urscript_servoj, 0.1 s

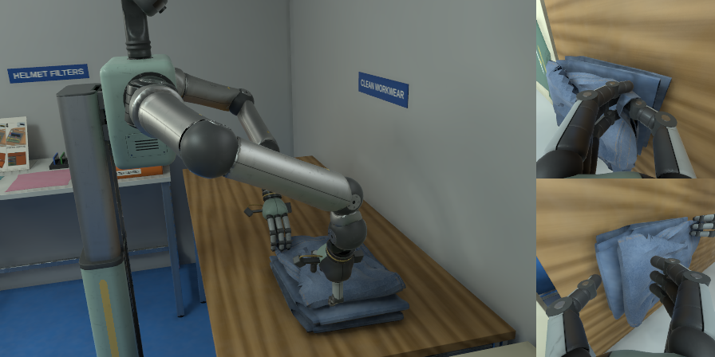R joints 78 78 -104 90 -56 31 15, 434 -413 947, 1 56 -83, 3 83 56, 71, tips 0 -45 145, 23 43 147, 0 43 147, -23 44 147. L joints 71 27 -112 105 -29 -11 64, 401 -69 886, -1 -59 -81, 1 81 -59, 0, tips 0 3 142, 23 1 142, 0 -14 148, -23 -4 145. Torso joints 858. Base. Camera 100 -1385 1558, 19 93 -32, 97 -22 -5
servoj([1.3576, 1.3691, -1.8175, 1.5683, -0.9746, 0.5334, 0.2668]) # right
rq_move(112) # right
set_thumb([0.000, -0.045, 0.145]) # right
set_index([0.023, 0.043, 0.147]) # right
set_middle([0.000, 0.043, 0.147]) # right
set_ring([-0.023, 0.044, 0.147]) # right
servoj([1.2472, 0.4771, -1.9596, 1.8354, -0.4979, -0.1840, 1.1198]) # left
rq_move(255) # left
set_thumb([0.000, 0.003, 0.142]) # left
set_index([0.023, 0.001, 0.142]) # left
set_middle([0.000, -0.014, 0.148]) # left
set_ring([-0.023, -0.004, 0.145]) # left
set_torso([0.858])
set_base([0.000, 0.000, 0.0000])

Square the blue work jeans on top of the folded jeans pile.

servoj([1.3243, 1.3548, -1.8217, 1.5517, -0.9328, 0.5585, 0.2682]) # right
rq_move(127) # right
set_thumb([0.000, -0.038, 0.145]) # right
set_index([0.023, 0.040, 0.147]) # right
set_middle([0.000, 0.040, 0.147]) # right
set_ring([-0.023, 0.041, 0.147]) # right
servoj([1.2477, 0.4778, -1.9596, 1.8366, -0.4990, -0.1845, 1.1209]) # left
set_thumb([0.000, -0.010, 0.134]) # left
set_middle([0.000, 0.003, 0.141]) # left
set_ring([-0.023, 0.002, 0.142]) # left
set_base([0.000, 0.000, 0.0003])
